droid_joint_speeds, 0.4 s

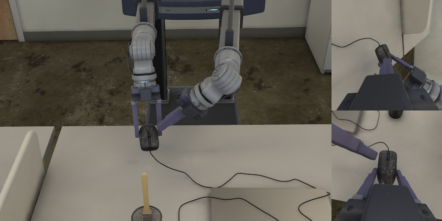R joints -1 152 152 2 -65 -6, 857 -146 98, 43 5 -90, 12 -99 0, 54. L joints -7 227 238 46 -90 -1, 888 -103 148, -9 -71 -69, -9 -69 72, 0. Torso joints 574. Camera 1906 -38 951, -80 -4 -59, -3 100 -3

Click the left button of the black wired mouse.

[0.00, 0.000, 0.000, 0.00, 0.00, 0.00, 0.48, -0.07, 0.012, 0.000, -0.11, 0.05, 0.04, 1.00, 0.000]
